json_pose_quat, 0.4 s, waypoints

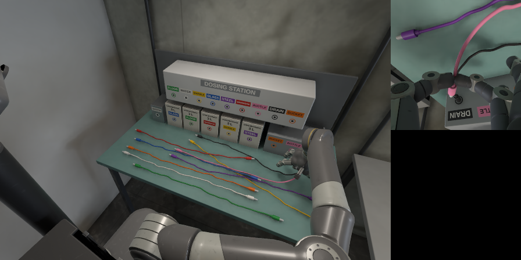R 653 -331 909, 34 -5 -94, 28 96 5, 0, tips 0 -14 159, 30 95 176, 0 6 161, -30 94 176. Base. Camera -73 -213 1648, 65 40 -65, 50 -86 -2
{"arm": {"position": [0.653, -0.331, 0.909], "rotation": [0.176, 0.141, 0.974, -0.002], "gripper": 0.000, "thumb": [0.000, -0.014, 0.159], "index": [0.030, 0.095, 0.176], "middle": [0.000, 0.006, 0.161], "ring": [-0.030, 0.094, 0.176]}, "base": [0.000, 0.000, 0.000]}

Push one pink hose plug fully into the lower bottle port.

{"arm": {"position": [0.663, -0.302, 0.912], "rotation": [0.171, -0.003, 0.985, 0.026], "thumb": [0.000, 0.008, 0.144], "index": [0.030, 0.094, 0.176], "middle": [0.000, -0.027, 0.134]}}
